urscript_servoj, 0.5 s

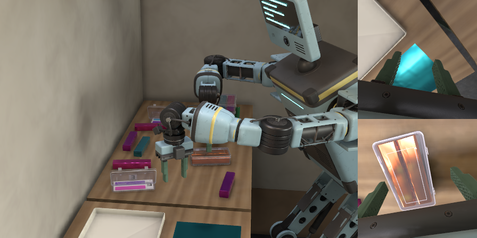R joints 116 55 -93 126 -94 87 83, 410 -231 74, -1 -1 -100, -21 -98 1, 108. L joints 121 17 -85 53 88 -97 -44, 657 166 158, -1 1 -100, -99 -17 1, 55. Torso joints 385. Base. Camera 1060 1621 950, -26 -89 -37, -96 28 0
servoj([2.0175, 0.9621, -1.6266, 2.1929, -1.6480, 1.5226, 1.4483]) # right
rq_move(4) # right
servoj([2.1132, 0.2949, -1.4754, 0.9270, 1.5373, -1.6937, -0.7659]) # left
rq_move(128) # left
set_torso([0.385])
set_base([0.000, 0.000, 0.0000])

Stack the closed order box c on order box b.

servoj([2.0110, 0.9122, -1.6180, 2.1672, -1.6475, 1.5199, 1.4633]) # right
set_base([0.000, 0.000, -0.0001])
